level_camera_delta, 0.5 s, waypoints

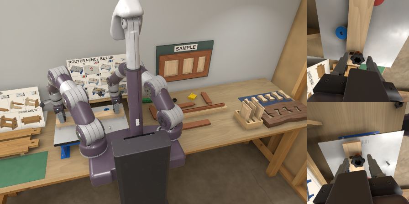R -243 951 1187, -1 100 0, 31 0 -95, 56. L -572 951 1094, 0 100 0, 24 0 -97, 57. Base. Camera 1173, 0 60 80, 100 -1 0

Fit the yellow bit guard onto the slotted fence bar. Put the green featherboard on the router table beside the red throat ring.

R580480530500478500511 L500470500500473500500 B500501500
